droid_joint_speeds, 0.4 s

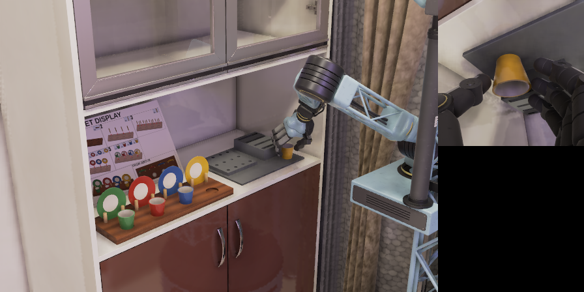R joints -79 57 -85 137 99 43 -135, 616 78 59, 51 -9 -86, 38 91 13, 57, tips 0 -41 176, 30 40 178, 0 39 178, -30 39 178. Torso joints 463. Camera -949 1700 970, 72 -58 -37, -63 -77 -1

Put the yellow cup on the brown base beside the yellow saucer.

[0.00, 0.00, 0.00, 0.00, 0.00, 0.00, 0.00, 0.68, 0.000, 0.003, 0.000, 0.000, -0.015, 0.000, 0.000, -0.001, 0.002, 0.000, -0.015, 0.000, 0.000]
